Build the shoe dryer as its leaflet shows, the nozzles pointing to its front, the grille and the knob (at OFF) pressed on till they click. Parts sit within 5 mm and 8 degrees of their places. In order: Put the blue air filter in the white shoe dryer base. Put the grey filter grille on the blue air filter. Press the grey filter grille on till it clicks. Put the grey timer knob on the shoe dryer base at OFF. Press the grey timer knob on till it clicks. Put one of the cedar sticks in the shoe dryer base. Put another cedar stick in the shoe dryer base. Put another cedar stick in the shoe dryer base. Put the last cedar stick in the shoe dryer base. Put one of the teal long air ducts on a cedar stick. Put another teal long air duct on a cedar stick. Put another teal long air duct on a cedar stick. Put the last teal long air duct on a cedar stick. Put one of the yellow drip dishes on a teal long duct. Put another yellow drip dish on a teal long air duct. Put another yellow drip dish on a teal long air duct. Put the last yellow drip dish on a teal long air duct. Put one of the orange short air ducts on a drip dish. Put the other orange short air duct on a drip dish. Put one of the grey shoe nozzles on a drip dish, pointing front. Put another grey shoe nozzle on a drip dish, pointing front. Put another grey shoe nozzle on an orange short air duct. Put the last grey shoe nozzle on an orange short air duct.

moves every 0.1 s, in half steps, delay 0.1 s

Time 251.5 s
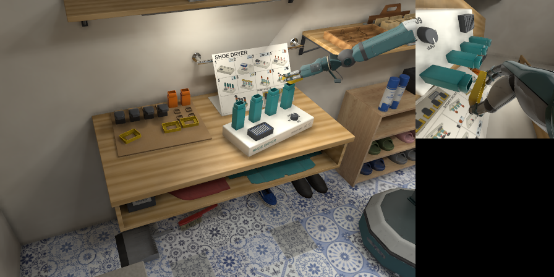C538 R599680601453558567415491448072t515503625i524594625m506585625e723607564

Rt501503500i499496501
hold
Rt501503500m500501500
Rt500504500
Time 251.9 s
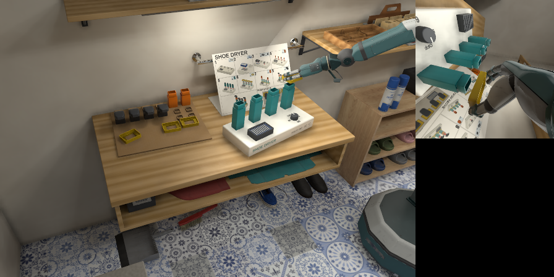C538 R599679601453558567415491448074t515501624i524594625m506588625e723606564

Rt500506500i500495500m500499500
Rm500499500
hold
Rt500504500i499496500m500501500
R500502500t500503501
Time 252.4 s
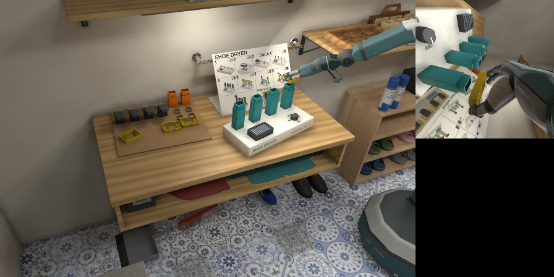C538 R599679601453558567415491448074t515502624i524594625m506588625e723606564

R494512499
R489522496498500500500t500503501i500497501
R491532495
R493536497t501506500i500495501m500499500
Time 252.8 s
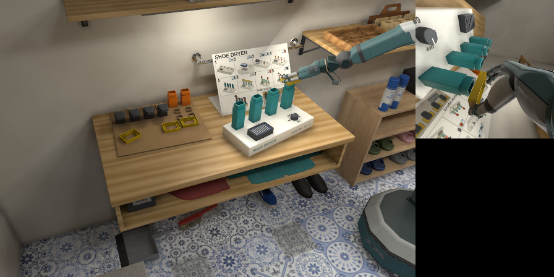C538 R598684600453559566415491448075t515501625i524594625m506589625e721609564

R498532498t501510500i499493500m500497500
R500526498t501515500i499491500m500495500
R500514500t501513501
R500504500t501508500i500493501m500499500
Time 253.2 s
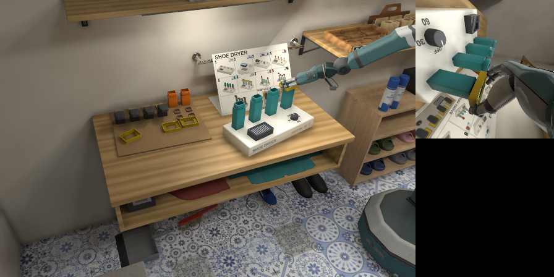C538 R597689600453559566415491448071t515504625i524594625m506584625e719612565

Rt500505500i500493501m500502500
Rt500503500i499494501m500503500
Rt500502500m500504500
R500500500498500498500i499495500
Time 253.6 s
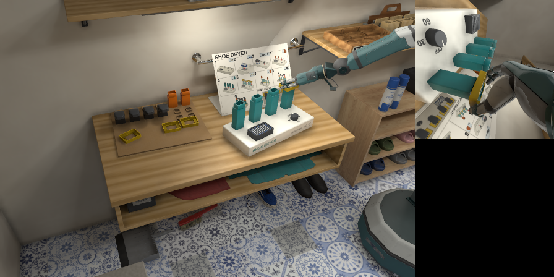C538 R597689600453559566415491448073t515502624i524594625m506587625e719612565

R500500502495502497500t501502500i500496500
R500502502495502495500
R500502502
hold
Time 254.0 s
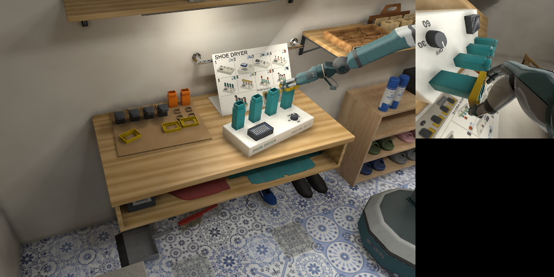C538 R597690600456562565414492449075t516501624i524593625m506589625e719613565

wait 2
R498500500498500498500
R496498501t500503501i500497501
hold
R500500500m500501500
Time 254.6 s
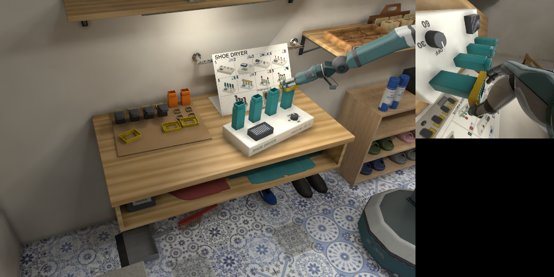C538 R597689600456563565414492450075t516501624i524593625m506589625e719613565

Rt500505500i499496500m500500501
Rt500509500i499494500m500498500
Rt500514500i499492500m500495499
R496498501497500492500i499491501
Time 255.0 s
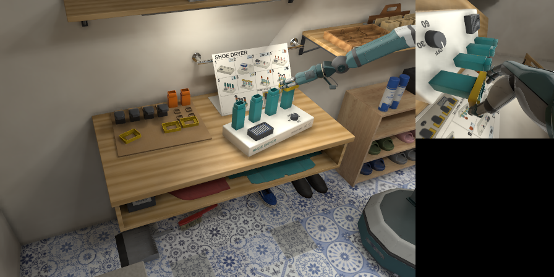C538 R597689600456563565414492450074t515502624i524593625m506588625e719613565

R492496501495500485500t501509501i499493501m500499500
R492498501496500487500t501506501i499494501m500502501
R496502501498500490500t501503501
R502502500499500494500t501503500i500494500m500502500
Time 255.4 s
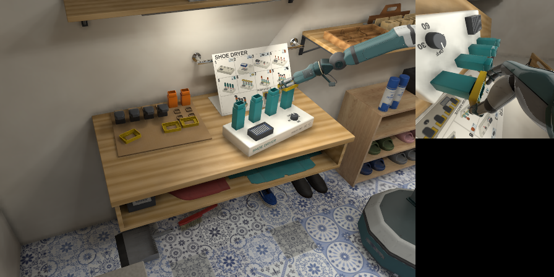C538 R596690601462568563413498450072t515503625i524594625m506586625e717615565

R506502499t501505500i500493501
R506504499501500506500t501510500i500492501m500499500
R504506499502500512500t501511500m500498500
R502508500502500514500t501508500i499493500m500499500
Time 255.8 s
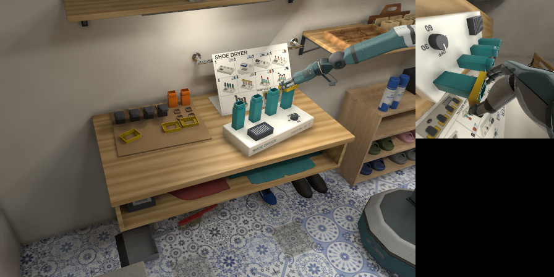C538 R597690600461567563414497450073t515503624i524594625m506587625e718614565

R502506500504500513500t501505500i499494500
R502504500504500510500t501504500i499495500m500502500
R500502500501500504500t501503500
Rm500502500
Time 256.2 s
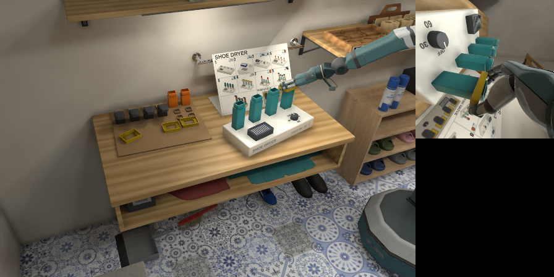C538 R597691600456562564414491450073t515502624i524594625m506587625e718614565

Ri500496500
Rt500503501i500497501
R500492500
R500484500m500501500
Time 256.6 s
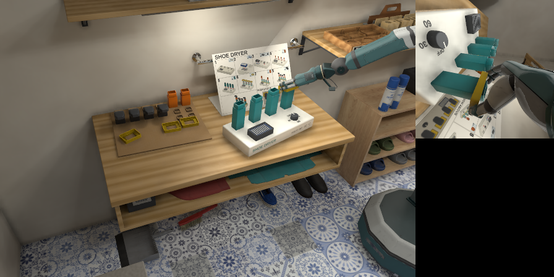C538 R597691600456563564414491450075t515501624i524594625m506588625e718614565

R502486500t501504500i499496500
Rt501509500i499494500m500498500
R500500500t501513500i499492500m500495500
Ri500491501
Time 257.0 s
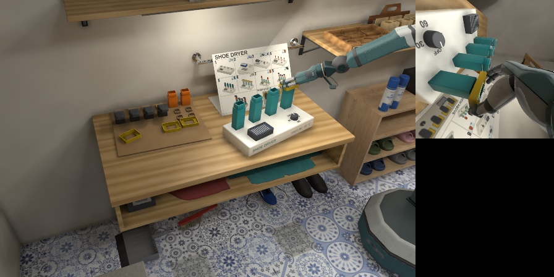C538 R597689600456562564414491450074t516502624i524593625m506589625e719613565

R500498500t500507501i500493501m500499500
R500484500t500504501i500494501m500502500
R500468500t500503500i499495500m500503500
R500460500t500503500m500503500
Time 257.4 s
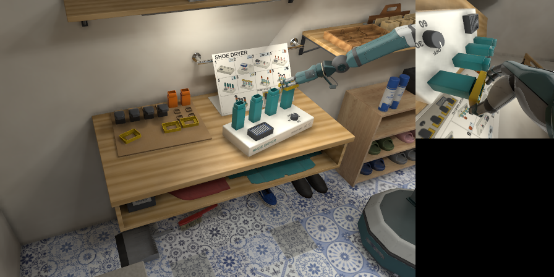C538 R597687600456563564414491450073t515502625i524594625m506586625e720611565

R500462500t501505500i499494500m500501500
R500478500t501505500i500496501m500501500
Rt501504500
Rt500503500m500501500
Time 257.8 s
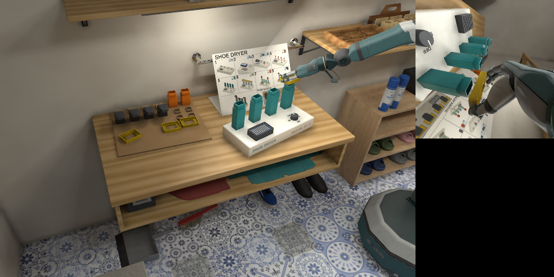C538 R597681600456563564414491450074t516502624i524593625m506588625e721609564

Ri499496500
R502500500t500502500m500501500
R513498504502500502500
R524496510505500503500
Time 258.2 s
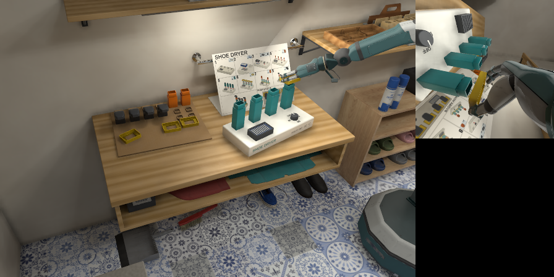C538 R597681600456562565414491450075t516501624i524593625m506589625e722608564

R539496514507500505500t500503501
R545496516509500505500i500498501
R539496515509500503500
R528498511506500501500t500505500i500497500
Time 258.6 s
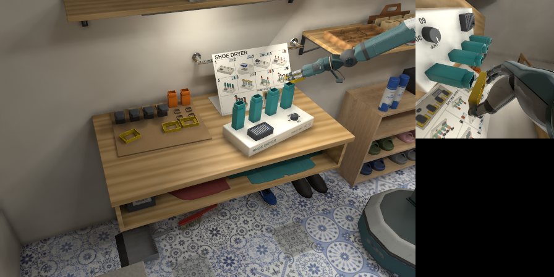C538 R605680603454557568414491449075t515501624i524593625m506589625e726603565

R516498507t500509500i500494500m500498500
Rt500513500i500492500m500496500
R500500502m500496500
Rt501508501i499493501m500499500
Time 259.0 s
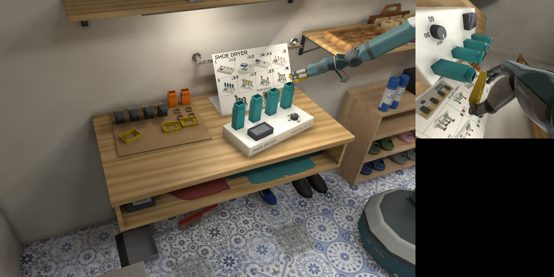C538 R608679604454556569414492449072t515503624i524594625m506586625e728601565

Rt501504501i499494501m500502500 B501500500
Rt501503500i499495501 B509500500
Rt501503500m500502500 B522500500
R496502499500500500500 B530500500
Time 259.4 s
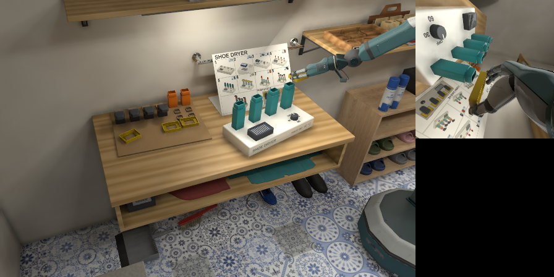C538 R607679604454556569414492449073t515502625i524594625m506587625e726601565

Rt501503500m500501500 B527500500
Ri500496500m500501500
R507496503
Rt500503500m500501500
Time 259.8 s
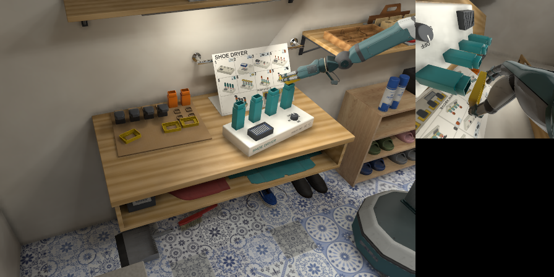C538 R597680600454556569414492449074t516501624i524593625m506588625e717601561

hold
Ri499497500
Rt500503501
hold
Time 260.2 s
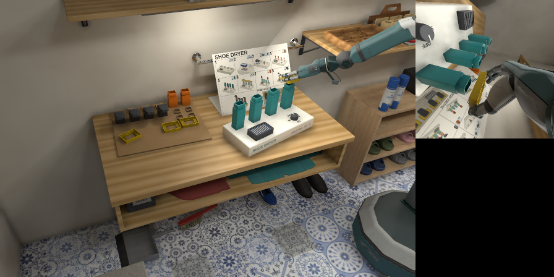C538 R598680600454556569414492449075t516501624i524593625m506589625e717601561

hold
Rt500504500
Rt500508500i500495501m500498500
R500502500t500511500i500494501m500497500
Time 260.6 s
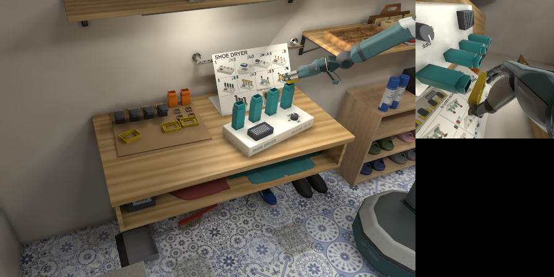C538 R598679601454556569414492449075t515501624i524593625m506589625e717601561

R498510498498500498500t500508501i500494501m500498500
R493522497495500497500t501505500i500495500
R493532497t501503500m500501500
R496536499498500498500t501502500m500502500
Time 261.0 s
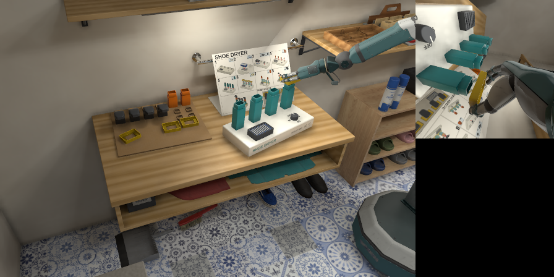C538 R597683600455558568414492450073t515502624i524594625m506587625e715604561

R498530498i499496501
R500524500
Rt500503501
R502506500m500501500
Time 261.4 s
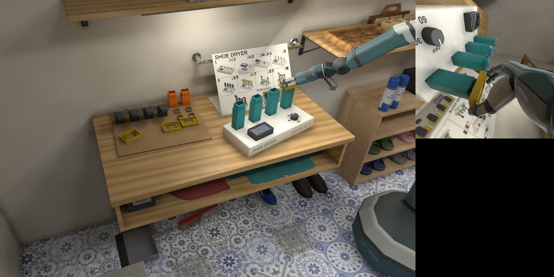C538 R597688600455558568414492450075t516501624i524594625m506588625e714606562

Ri500497500
R500500500t501507500i500495500m500499500
Rt501512500i500493500m500496500
R502500500502500502500t501516500i499491501m500494500
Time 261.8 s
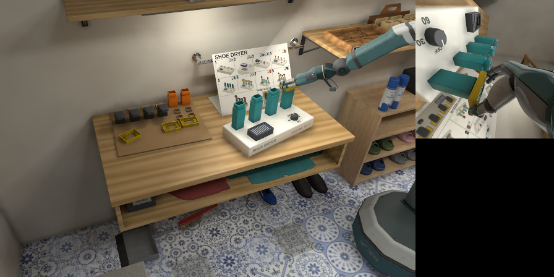C538 R597689600455558568414492450075t515501625i524593625m507589625e713606562

R502502498505498503500t500511500i499492501m500497500
Rt500507500i499493501m500501500
Rt501504500i499493501m500503500
Rt501503500m500503500
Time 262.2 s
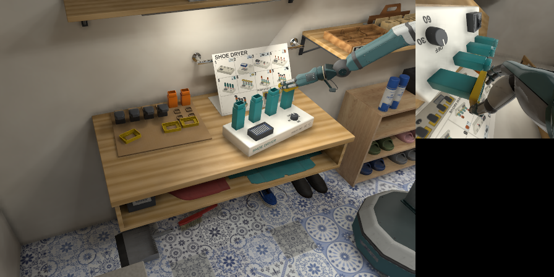C538 R597689600454556569414492449071t515504624i524595625m506585625e713606562

Rt501502500i499495500m500502500
R502500500m500502500
R502500502498502500500t500502500
R503500504496502501500i500497501
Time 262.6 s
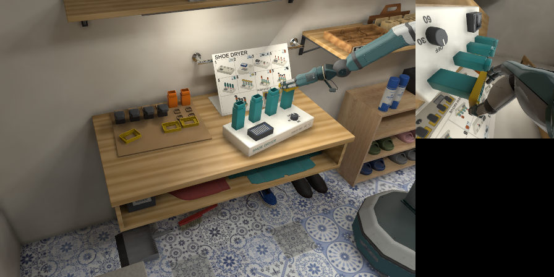C538 R597689600454556569414492449074t516501624i524593625m507588625e713606562

R501500504496502501500t500503501
hold
Rm500501500
Rt500505500i500496500m500500501
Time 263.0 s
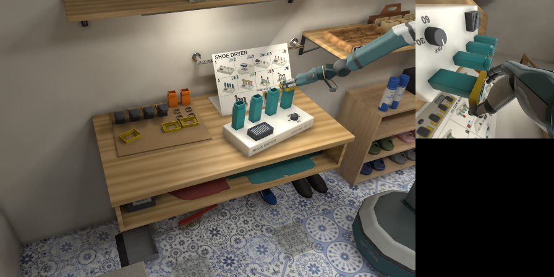C538 R597689600455558568414490451075t515501624i524594625m507589625e713606562

Rt500509500i500493500m500498500
R500502498500500498500t501514500i499491500m500495499
R497504496
R498504498t501509501i499493501m500499500
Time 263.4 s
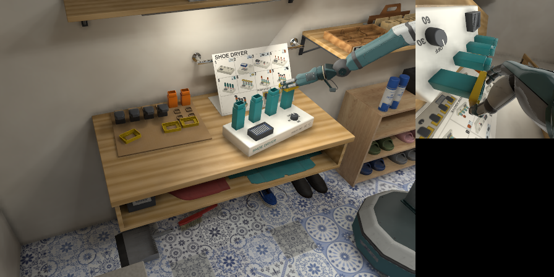C538 R597690600455558568414491450072t515503624i524594625m507586625e713606562

R500504500t501505501i500494501m500502501
R500502502t501504501m500503501
Rt501503500i500495500
R498502500t501503500m500502500
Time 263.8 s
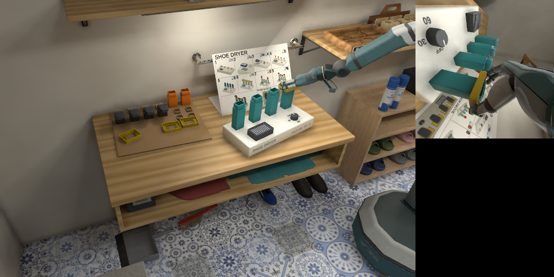C538 R597690600455558568414491450073t515502625i524594625m507587625e713607562

R498502498t501507500i499493501m500499500
Rt501507500i499494501m500499500
R502502498t502505501i499495501m499500500
R502504498t502503501m500501500
R500506500i500496501
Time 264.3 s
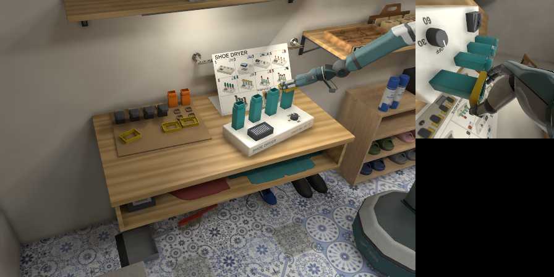C538 R597691600455558568414491450073t514502624i523594625m506587625e713607562

Rt502505500i500494501
Rt502509500i500492500m500498499
R500504500t502513500i500490500m500496499
hold
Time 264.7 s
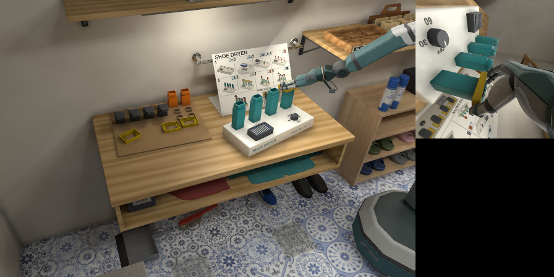C538 R597691600455558568414491450072t514503624i523594625m506587625e713607562

R500500500t503507501i500493501m500500501
R500492500t503505501i500494501m500503501
R500486500t503504501
R500488500t501503500i500495501m500502500
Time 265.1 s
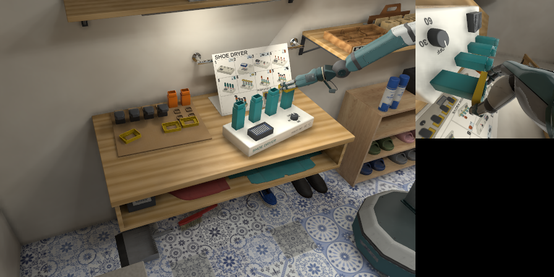C538 R597690600455558568414491450073t516502625i524594625m506586625e713607562

R500494500t500505500i500493501
Rt500510500i499492501m500498500
Rt500513500i499491500m500497499
R500500500502500500500t500511500
